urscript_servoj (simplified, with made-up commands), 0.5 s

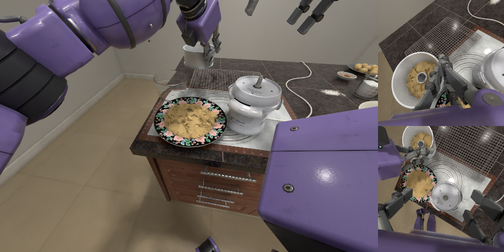R joints 84 147 -35 105 -43 87 33, 399 -444 1216, 29 7 -96, -46 -86 -20, 128. L joints 132 12 -56 67 -99 70 6, 562 -411 1112, 18 -63 -76, -97 -23 -4, 5. Torso joints 337. Camera 194 -47 1261, 56 -40 -72, -58 -81 0
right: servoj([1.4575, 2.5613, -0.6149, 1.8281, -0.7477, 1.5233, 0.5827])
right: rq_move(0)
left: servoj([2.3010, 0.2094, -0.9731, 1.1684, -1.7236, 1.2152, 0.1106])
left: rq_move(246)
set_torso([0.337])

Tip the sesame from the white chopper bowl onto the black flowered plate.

right: servoj([1.4570, 2.5617, -0.6137, 1.8290, -0.7480, 1.5231, 0.5836])
left: servoj([2.1703, 0.4230, -0.8636, 1.5748, -1.5614, 1.3011, 0.2228])
left: rq_move(255)
